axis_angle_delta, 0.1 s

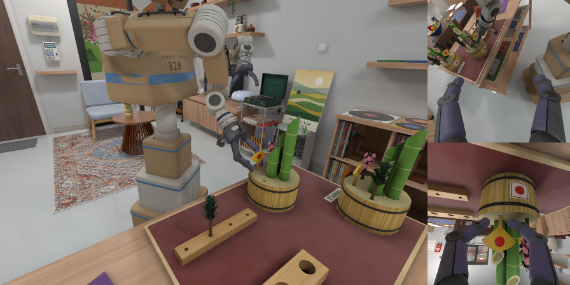R 468 -254 116, 67 -32 -67, 41 91 -3, 31, tips 0 -24 146, 0 23 147. L 331 143 287, 11 -75 -65, -93 15 -33, 126, tips 0 75 146, 0 -74 147. Base. Camera 525 -825 421, -30 87 -39, 95 33 2

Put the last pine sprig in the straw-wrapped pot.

right position: -1.7 -1.5 0.9; rotation: 0.12 0.10 0.99 3.0; gripper: 3.1; thumb: 0.0 0.0 0.0; index: 0.0 0.1 0.0
left position: 0.0 0.0 0.0
